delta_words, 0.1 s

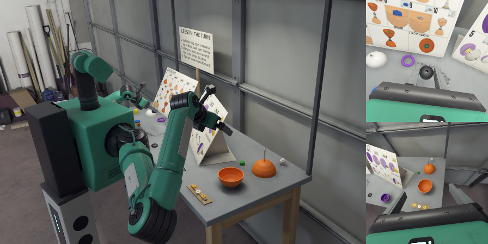R 84 516 1046, 50 68 54, 72 3 -70, 110. L -224 744 1811, 65 68 35, 47 1 -88, 35. Base. Camera 871, -3 42 91, 100 7 0

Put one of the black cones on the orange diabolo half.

R right 1 down 1 near 1 tipaway 0 L right 1 up 1 near 1 tipaway 0 close 8 B478446501
